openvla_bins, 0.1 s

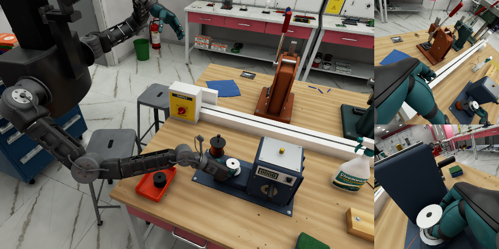R 185 179 969, 65 10 75, 61 53 -59, 10, tips 16 28 124, 15 62 125, 7 44 65, -10 43 57. L -68 -405 1019, 22 96 -18, -80 7 -60, 96, tips 15 12 123, 21 -106 124, 4 -106 125, -13 -107 122. Base. Camera 859, 0 -75 -66

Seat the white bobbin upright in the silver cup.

128 128 128 128 128 128 0 128 128 128 128 128 128 128 128 128 128 128 128 128 128 128 128 128 128 255 128 128 128 128 128 128 128 128 128 128 128 128 128 128 128
